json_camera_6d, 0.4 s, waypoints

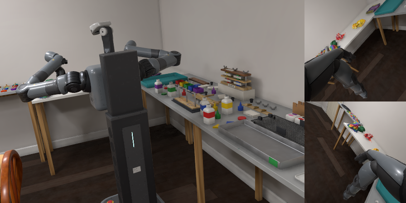R -225 -233 2260, 9 95 29, -70 -15 70, 96, tips 17 -13 122, 29 106 123, 6 107 125, -13 41 67. L -640 -140 2088, 10 95 29, 8 28 -96, 96, tips 17 13 122, 29 -106 123, 6 -107 125, -13 -40 67. Base. Camera 669, -10 -95 -29
{"right": {"position": [-0.225, -0.233, 2.260], "rotation": [-0.707, 0.268, -0.655, -0.701, -0.145, 0.698], "gripper": 0.096, "thumb": [0.017, -0.013, 0.122], "index": [0.029, 0.106, 0.123], "middle": [0.006, 0.107, 0.125], "ring": [-0.013, 0.041, 0.067]}, "left": {"position": [-0.640, -0.140, 2.088], "rotation": [0.992, -0.117, 0.047, 0.079, 0.280, -0.957], "gripper": 0.096, "thumb": [0.017, 0.013, 0.122], "index": [0.029, -0.106, 0.123], "middle": [0.006, -0.107, 0.125], "ring": [-0.013, -0.040, 0.067]}, "base": [0.000, 0.000, 0.000]}

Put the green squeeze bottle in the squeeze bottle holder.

{"right": {"position": [-0.225, -0.232, 2.262], "rotation": [-0.705, 0.269, -0.656, -0.703, -0.145, 0.696], "gripper": 0.096, "thumb": [0.017, -0.013, 0.122], "index": [0.029, 0.106, 0.124], "middle": [0.006, 0.107, 0.125], "ring": [-0.013, 0.041, 0.067]}, "left": {"position": [-0.639, -0.139, 2.090], "rotation": [0.992, -0.116, 0.048, 0.079, 0.279, -0.957], "gripper": 0.096, "thumb": [0.017, 0.013, 0.122], "index": [0.029, -0.106, 0.123], "middle": [0.006, -0.107, 0.125], "ring": [-0.013, -0.040, 0.068]}, "base": [0.068, -0.008, -0.243]}
